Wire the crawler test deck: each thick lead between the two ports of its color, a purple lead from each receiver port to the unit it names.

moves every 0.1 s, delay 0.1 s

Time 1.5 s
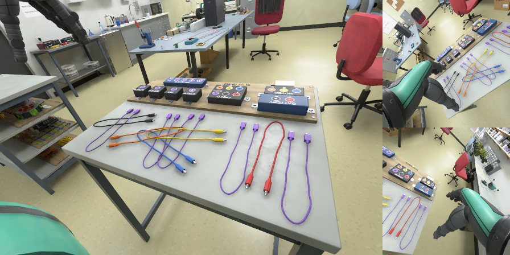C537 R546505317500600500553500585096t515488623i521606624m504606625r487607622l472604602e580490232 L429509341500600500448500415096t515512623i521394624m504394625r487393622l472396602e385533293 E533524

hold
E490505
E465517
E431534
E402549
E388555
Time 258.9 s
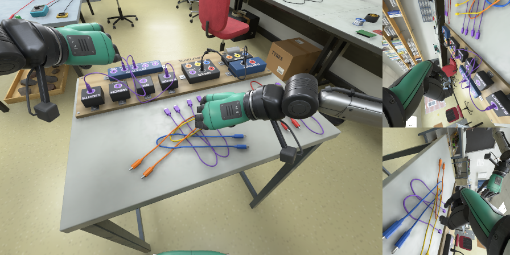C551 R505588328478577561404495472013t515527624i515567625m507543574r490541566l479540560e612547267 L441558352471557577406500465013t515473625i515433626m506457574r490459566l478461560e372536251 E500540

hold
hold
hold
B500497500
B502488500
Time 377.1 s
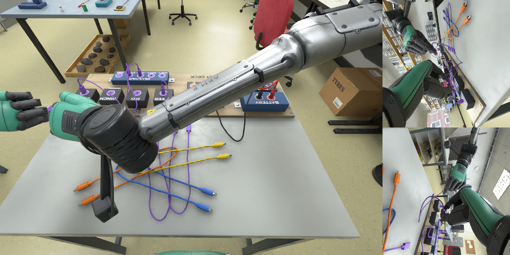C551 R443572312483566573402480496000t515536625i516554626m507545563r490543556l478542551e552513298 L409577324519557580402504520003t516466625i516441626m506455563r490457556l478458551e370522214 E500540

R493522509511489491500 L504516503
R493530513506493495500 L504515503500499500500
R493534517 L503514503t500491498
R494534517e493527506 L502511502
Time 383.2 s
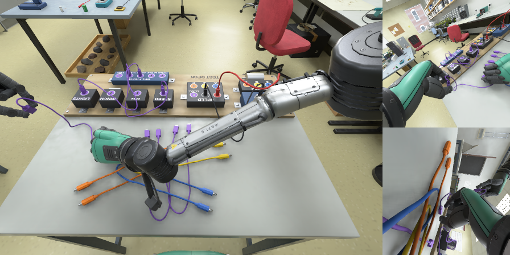C551 R445598318479557580403495478013t515527625i515567625m506543574r490541566l479540559e554533301 L405567318536592513471525408003t516466625i516441626m506455563r490457556l478458551e382492216 E500540

L497493496485485486500
L496492494485484487500e515484504
L496490492486486489500e513487499
L497490491490490492500e510491496
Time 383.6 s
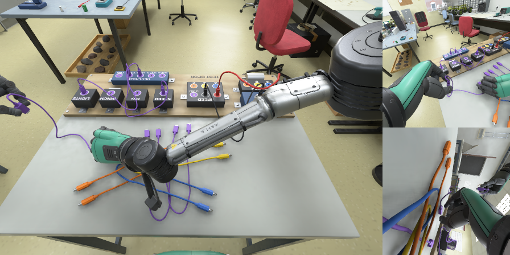C551 R445598318479557580403495478013t515527625i515567625m506543574r490541566l479540559e554533301 L405564316551586504495508400003t516466625i516441626m506455563r490457556l478458551e387484219 E500540

L498491493494495495500e506495495
Le503498497
L499498499
hold
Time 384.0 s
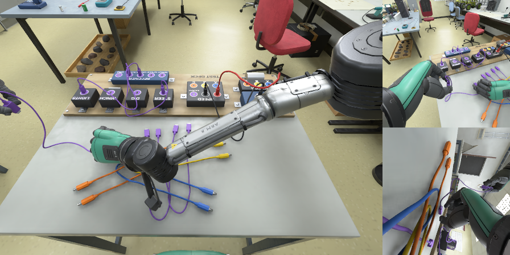C551 R445598318479557580403495478013t515527625i515567625m506543574r490541566l479540559e554532301 L404561314556583501502500400003t516466625i516441626m506455563r490457556l478458551e390482217 E500540

hold
R499500498500506500500t500502500
R498501497500513500500t500504499i500499500
R497504497500514500500t501509498i501493499m500500498r500500499l500500499
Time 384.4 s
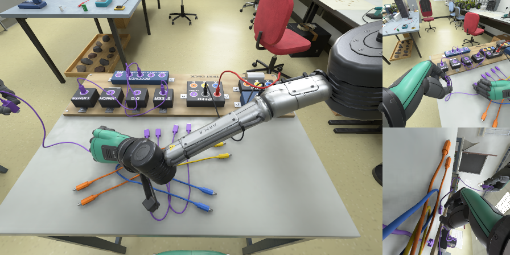C551 R445598318483557580402494483012t515528625i515567625m506543574r490541566l479540559e553533301 L404560314556583501502500400003t516466625i516441626m506455563r490457556l478458551e390482217 E500540

R498506498501511500500t500501500i500500501m500501500r500500501l500499501
R499507499501507500500t500505499i500496499m500500499r500500499l500499500
R500507499t500496501i499501501m500500501r500500501l500500501
Re500508499
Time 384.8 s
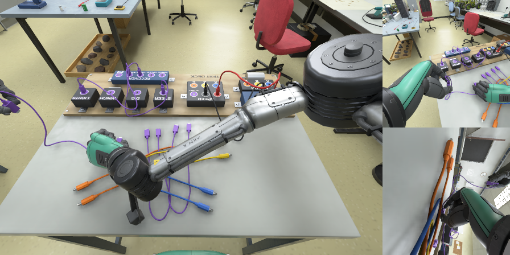C551 R445600317494556583400494496005t514533624i516563625m506544573r490540565l479539559e547537301 L404561314556583501502500400003t516466625i516441626m506455563r490457556l478458551e390482217 E500540

Rt502495501
Rt503494501i500502500
hold
Rt504495501i500503500
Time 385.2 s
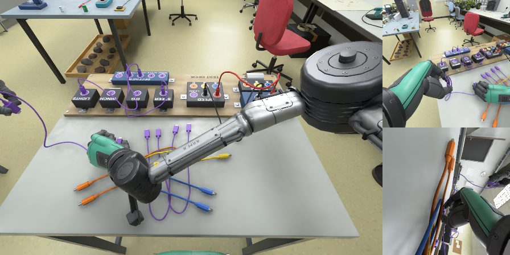C551 R445600317494556583400494497008t512530624i515563625m506543574r490540566l479539560e547539301 L404561314556583501501500400003t516466625i516441626m506455563r490457556l478458551e390482218 E500540

Rt505495501
Rt503503501i500497501
Rt503504501
Ri501495500
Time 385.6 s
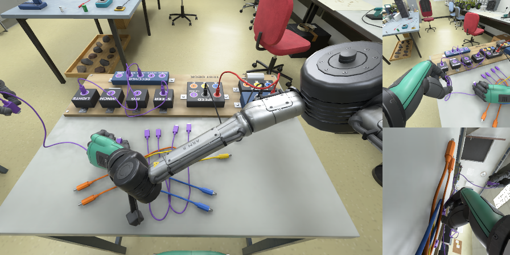C551 R444600317494555583400494496008t512530624i515563626m506543574r490540566l479539560e547539301 L404561314556583501502500400003t516466625i516441626m506455563r490457556l478458551e390482218 E500540

Rt503507499i501492499
Rt502508499i501491499
hold
Rt502503499
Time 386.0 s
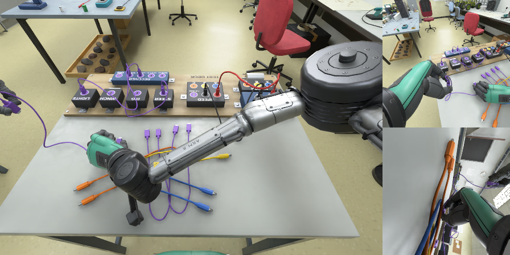C551 R444600317494555583400494496002t513535625i515561627m506543574r490540566l479539560e547539301 L404561314556583501502500400003t516466625i516441626m506455563r490457556l478458551e390482218 E500540

Rt503510497i503486496m500500499r500500498l500500498
Rt504517495i504480493m500500497r500500497
Rt503519493i504477491l501500497
Rt503518494m500500497r500500497
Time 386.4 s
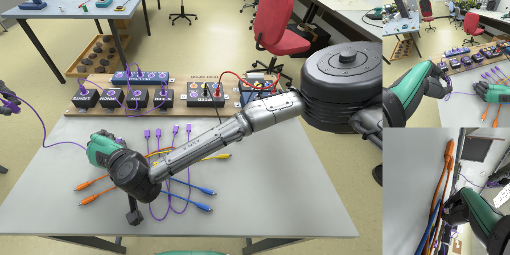C551 R444600317494555583400494496001t514536624i516560627m506544573r490541565l478539558e547539301 L404561314556583501502500400003t516466625i516441626m506455563r490457556l478458551e390482218 E500540

Rm500500497r500500497l501501497
Rm500500497r500500497
Rm500500497r500500497l500500498
Rm500500497r500500497l500500498
hold
Rm500500497r500501497l500501498
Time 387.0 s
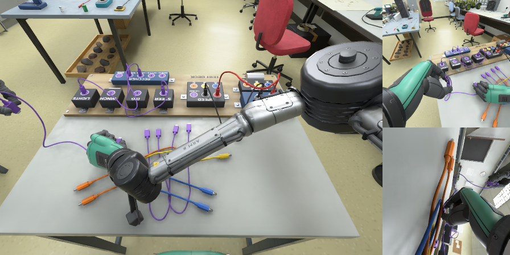C551 R444600317494555583400494496000t513537624i515560627m506544567r490540559l479540554e547539301 L404561314556583501502500400003t516466625i516441626m506455563r490457556l478458551e390482218 E500540

hold
hold
R501494499m500501498r499501499l500501499
R500484498
R499470498497502502500t503516495i503481493r499501499l500501499
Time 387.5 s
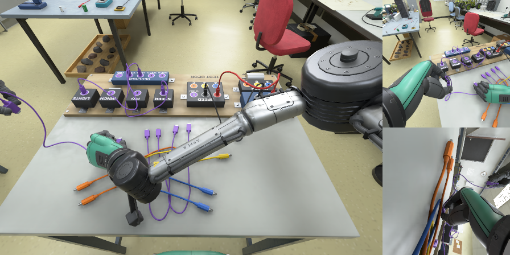C551 R444599317494556583400494496001t514536625i516559627m506545564r490542556l478541552e547539301 L404561314556583501502500400003t516466625i516441626m506455563r490457556l478458551e390482217 E500540

R499464498494505505500t502511497i502486496m500500499r500502499e506484501
R499461500488511511500t502509497i502488496r500501500e506489500
R499464502484516515500
R499468505481520518500m500500501
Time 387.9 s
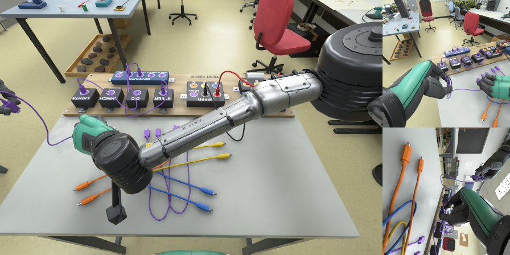C551 R444585316496565576402485508002t514534625i516558626m507545563r490543556l478542551e549533301 L404561314556583501502500400003t516466625i516441626m506455563r490457556l478458551e390482217 E500540

R500473507480520518500
R500475508480520519500
R500476510481520519500
R500477511481520518500e499508500
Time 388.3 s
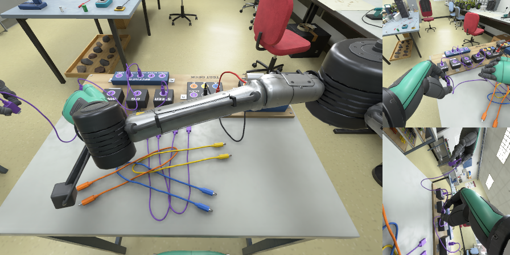C551 R444575318496583556414468541002t514534625i516558626m507545564r490543556l478542551e551537301 L404561314556583501502500400003t516466625i516441626m506455563r490457556l478458551e390482217 E500540

R500477512481519518500e498506500
R500478513481519518500e498507500
R500479514481520519500e497510499
R500480514480520519500e496510499
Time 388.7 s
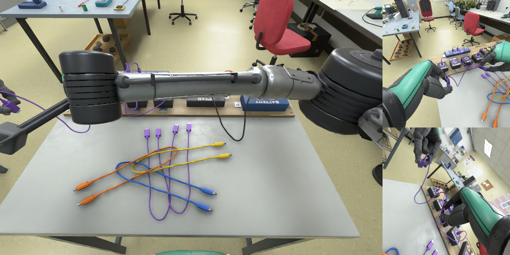C551 R443566322486593534438465570002t514534625i516558626m507545564r490543556l478542551e551540301 L404560314556583501502500400003t516466625i516441626m506455563r490457556l478458551e390482217 E500540

R500480514480520519500
R501480515481520518500
R501480516481520518500
R501480516481519518500
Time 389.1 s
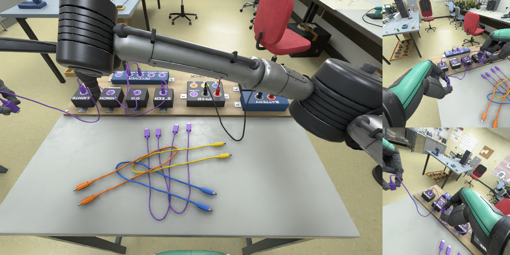C551 R442558327469594514469476592002t514534625i516558626m507545564r490543556l478542551e549544300 L404560314556583501502500400003t516466625i516441626m506455563r490457556l478458551e390482217 E500540

R501479516482519518500
R500476517485517516500
R499475516488513512500
R499479514492507507500
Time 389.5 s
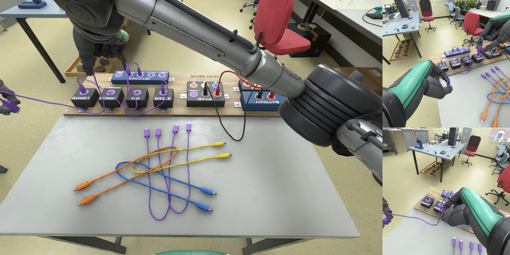C551 R441549333450586502496496600002t514534625i516558626m507545564r490543556l478542551e545546300 L404560314556583501502500400003t516466625i516441626m506455563r490457556l478458551e390482217 E500540

R499485509496503503500e496490501
R500492505499501501500
hold
hold
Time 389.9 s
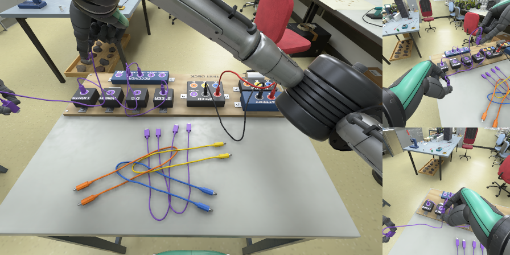C551 R441544337446584500501501600002t514534625i516558626m507545564r490543556l478542551e543543300 L404560314556583501502500400003t516466625i516441626m506455563r490457556l478458551e390482217 E500540

hold
hold
L499500501503498500500
L497500502505496500500
L494499502509493500500
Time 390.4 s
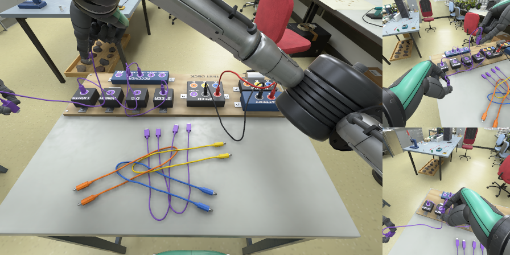C551 R441544337446584500501501600002t514534625i516558626m507545564r490543556l478542551e543543300 L404560314556583502502501400003t516466625i516441626m506455563r490457556l478458551e390482217 E500540

L493498503511492500500
L492499504513491500500
L492499505513491500500
L492499505513490500500
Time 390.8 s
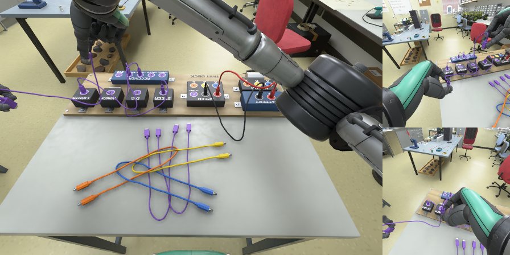C551 R441544337446584500501501600002t514534625i516558626m507545564r490543556l478542551e543543300 L401560316555581520513515402003t516466625i516441626m506455563r490457556l478458551e387488209 E500540

R500500500 L493499505513490500500
R500501501 L493500505513491500500
R501502502 L493500505513491500500
R502502504 L494499507511491500500
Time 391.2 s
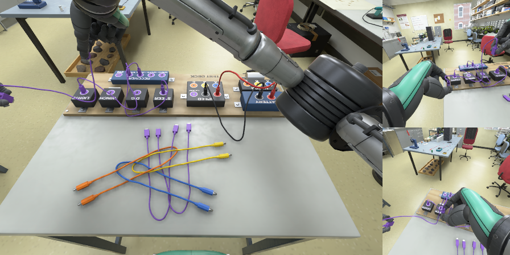C551 R441544337446584500501501600002t514534625i516558626m507545564r490543556l478542551e543543300 L398560319551576541525533409003t516466625i516441626m506455563r490457556l478458551e381501200 E500540

R503503504 L498498511510492500500
R503504505 L504496517508493500500
R503505506 L509495523506494500500
R503505507 L515493529504496500500
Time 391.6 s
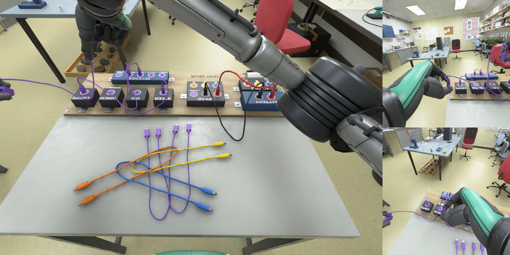C551 R442545339446584500501501600002t514534625i516558626m507545564r490543556l478542551e544544300 L397559324545568557535545418003t516466625i516441626m506455563r490457556l478458551e377518196 E500540

R504505508 L519492534502497500500
R504506509 L522491537500497500500
R505507510 L522491538500497500500t500490497i501511497
R505507510 L523491538500498500500t500488496i501513496
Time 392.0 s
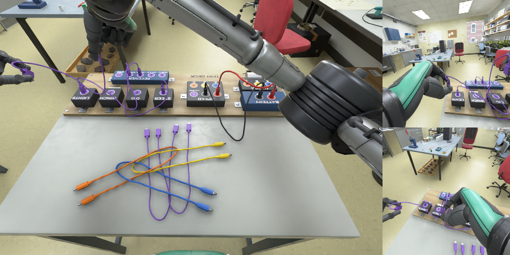C551 R443547342446584500501501600002t514534625i516558626m507545564r490543556l478542551e545545300 L403556337543567561539548421003t516466625i516441626m506455563r490457556l478458551e371524208 E500540

R506508510501500501500 L523490538500498500500t501486496i502514495m500500499
R506508511 L523490537500497499500t501484495i503516494
R506509512 L522490537500497499500t501483494i503518493l501500500
R506509513 L521491537t501481493i503519492
